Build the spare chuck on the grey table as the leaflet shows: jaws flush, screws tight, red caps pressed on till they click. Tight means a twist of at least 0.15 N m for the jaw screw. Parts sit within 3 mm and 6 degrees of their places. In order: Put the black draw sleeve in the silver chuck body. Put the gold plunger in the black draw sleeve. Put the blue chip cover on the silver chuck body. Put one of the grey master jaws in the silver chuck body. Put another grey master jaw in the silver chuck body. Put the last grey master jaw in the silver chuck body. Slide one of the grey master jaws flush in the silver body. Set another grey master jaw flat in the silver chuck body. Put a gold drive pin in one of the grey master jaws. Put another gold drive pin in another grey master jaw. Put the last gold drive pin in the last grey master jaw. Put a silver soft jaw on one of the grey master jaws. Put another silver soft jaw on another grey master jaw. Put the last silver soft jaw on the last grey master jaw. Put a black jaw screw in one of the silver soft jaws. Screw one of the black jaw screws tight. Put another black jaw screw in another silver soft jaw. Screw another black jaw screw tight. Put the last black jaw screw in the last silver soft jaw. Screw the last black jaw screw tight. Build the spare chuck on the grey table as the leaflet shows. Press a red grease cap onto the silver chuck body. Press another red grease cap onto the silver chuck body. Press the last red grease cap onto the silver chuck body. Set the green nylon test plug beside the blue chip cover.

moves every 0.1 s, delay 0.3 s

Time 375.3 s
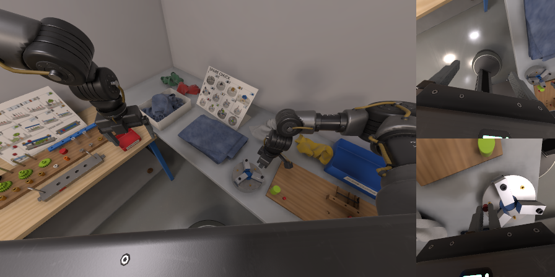C554 R566658331500600500434500425013e619565317 L434597325500600500596500528110e386497300

R500516500
R500514500
R500509500
hold
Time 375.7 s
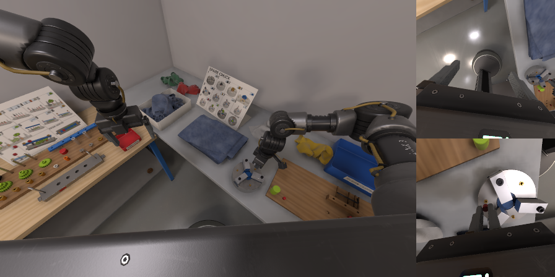C554 R562662331500600500434500425012e615567319 L434597325500600500596500528110e385498300

hold
hold
hold
hold
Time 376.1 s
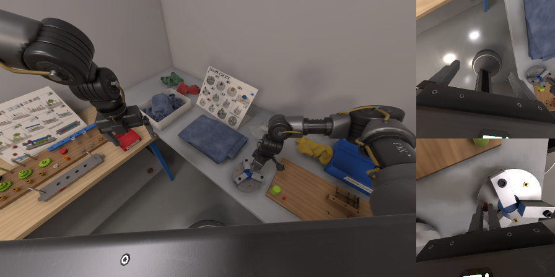C554 R562666331500600500434500425012e615570319 L434597325500600500596500528110e385498300

hold
R500500499
R500501499
R500503499
R500504500
R500505500
R500506500
R500506500
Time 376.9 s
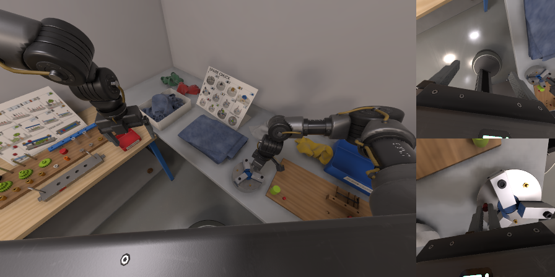C554 R562667331500600500434500425012e615571319 L434597325500600500596500528110e385498300

R500506500
R500507500
R500500500
hold
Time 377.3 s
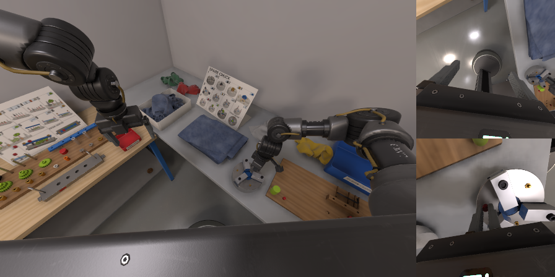C554 R562669331500600500434500425012e615572318 L434597325500600500596500528110e385498300

hold
hold
hold
hold
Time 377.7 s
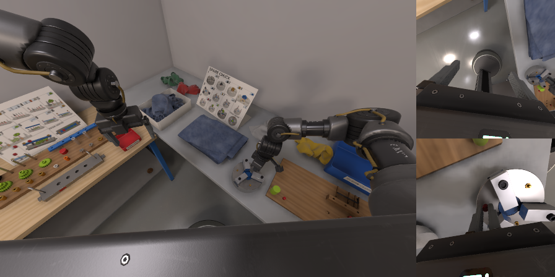C554 R562669331500600499434500425012e614572318 L434597325500600500596500528110e385498300

R500500500500500500510
hold
hold
hold
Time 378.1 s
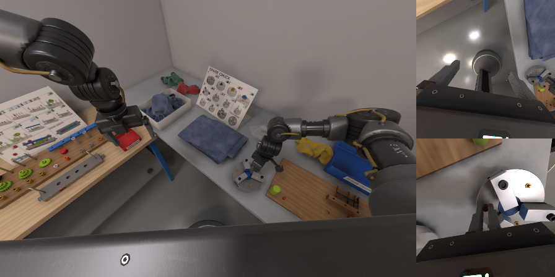C554 R562669331500600500434500425012e615572318 L434597325500600500596500528110e385498300

hold
R500495499
R500487500
R501480500
R500476500
R502477498
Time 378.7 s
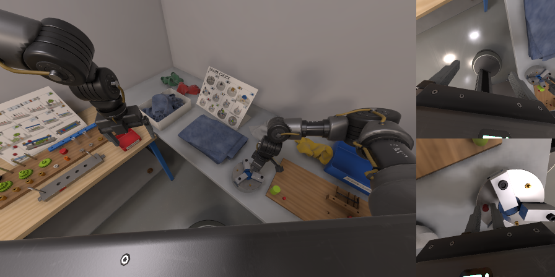C554 R562669331500600500434500425022e615572318 L434597325500600500596500528110e385498300

R504481496500499500500e506483500
R509487490500497500500e511485496
R514492484500496500504e516490491
R522497476499495500500
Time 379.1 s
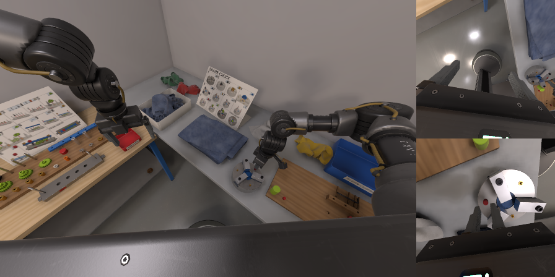C554 R563659331500600500434500425022e617566319 L434597325500600500596500528110e385498300

R528501469499494500506
R533505463500493500500
R536508460500492500500
R537510460500491500500
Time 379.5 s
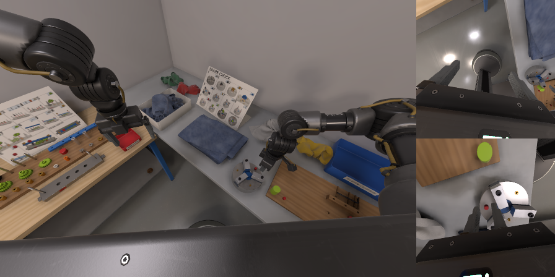C554 R568656325500600500438500422026e623562315 L434597325500600500596500528110e386498300

R535512462500491500500
R529514468500493500500
R523515474500495500500
R517516481500496500500
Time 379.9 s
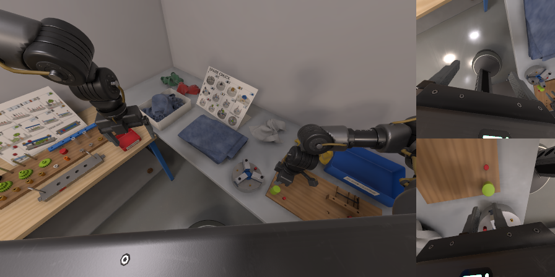C554 R583659309500600500447500415029e637563300 L434597325500600500596500528110e385498300

R511517488
R505517494500499500500
R502516498e498505501
R500514500
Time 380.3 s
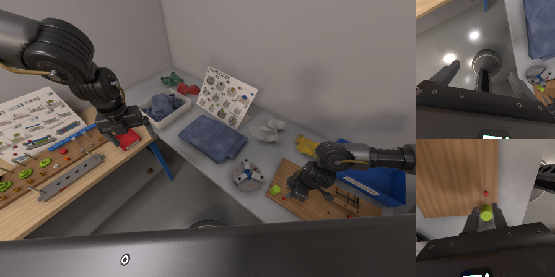C554 R593666297500600500455500411029e646566285 L434597325500600500596500528110e385498300

R500512500
R500508500
hold
hold
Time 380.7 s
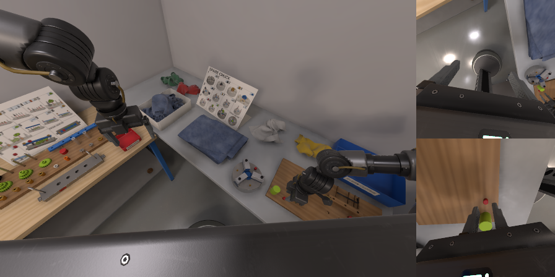C554 R594672296500600500455500411029e645568286 L434597325500600500596500528110e385498300

hold
hold
R500507500
R500514499
R499517499
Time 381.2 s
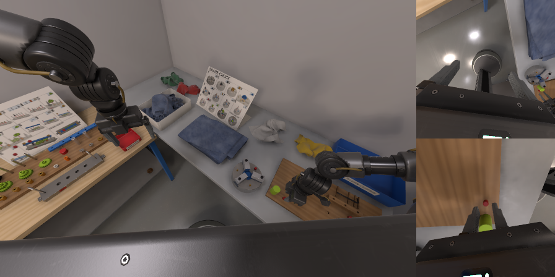C554 R594674297500600500455500411029e645569286 L434597325500600500596500528110e385498300

R500514500
R500508500
hold
hold
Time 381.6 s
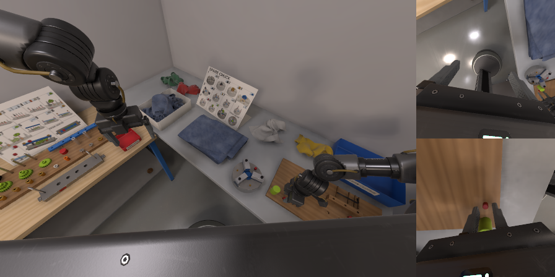C554 R594678296500600500455500411029e644571286 L434597325500600500596500528110e385498300

R500500499500500500471
hold
R500500500
hold
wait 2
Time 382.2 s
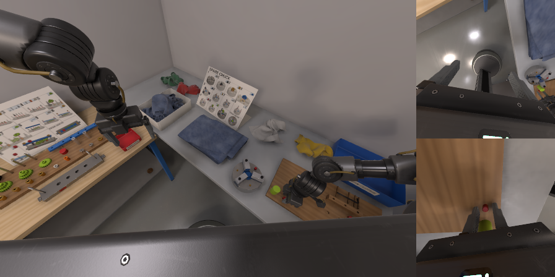C554 R594680296500600500455500411029e644573286 L434597325500600500596500528110e385498300

hold
hold
hold
hold
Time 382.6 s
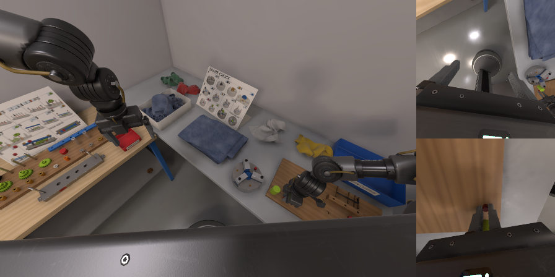C554 R594680296500600500455500411012e644573286 L434597325500600500596500528110e385498300

R500489500
R500477500
R500467500
R500463500
R498465502499499500500
R495469505499498500500
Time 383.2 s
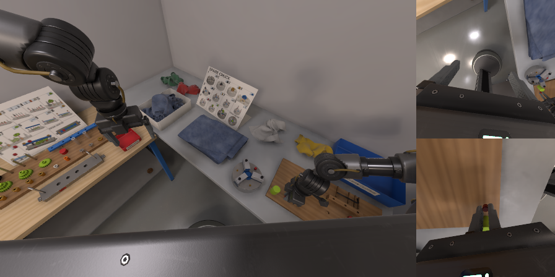C554 R594674296500600500455500411012e645570285 L434597325500600500596500528110e385498300

R489474511500496500500e494487516
R484479516500493500500
R477484520499491500500
R472488522499489499500
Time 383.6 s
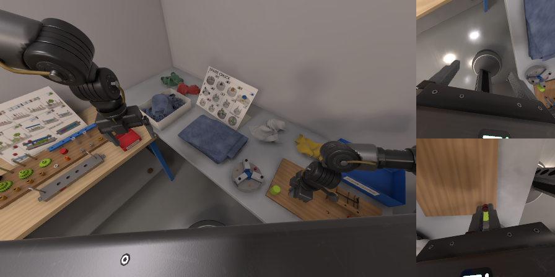C554 R593660298500600500457500410012e647563285 L434597325500600500596500528110e385498301

R466492521500487499500
R462495518500486500500
R459498513500486500500e460497543
R458499509500485500500e457495542
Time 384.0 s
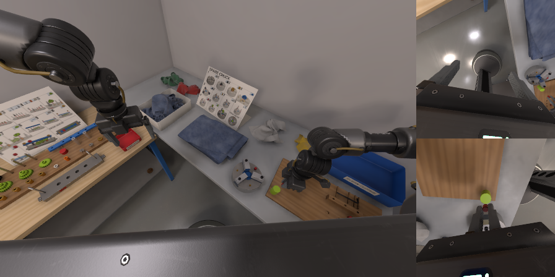C554 R583654306500600500470500405012e640561297 L434597325500600500596500528110e385498300

R459502504500486500500e457500536
R462504500500488501500e460505527
R467506497500490501500
R475508496500492500500e470506517
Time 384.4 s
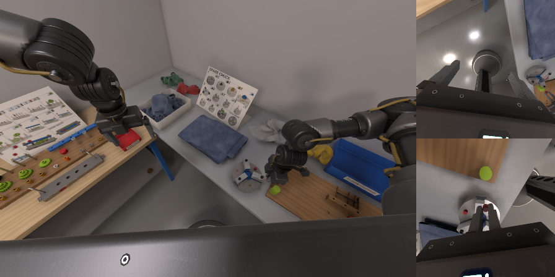C554 R566653311500600500491500400012e624560315 L434597325500600500596500528110e385498300

R483510496500495500500e478507511
R489511497501497500500
R495513498500498500500
R499514500
